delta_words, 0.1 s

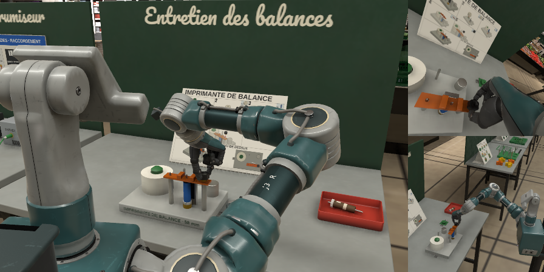R -2 426 908, -1 100 1, 68 0 74, 12, tips 13 27 124, 15 66 125, 6 44 66, -9 40 58, -21 39 53. Base. Camera 572, 0 33 94, 100 0 0

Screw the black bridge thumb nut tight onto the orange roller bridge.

R down 1 away 1 tipnear 1 cw 24 close 12t502509498i501492498m500500499r500501499l500500499 B500500500
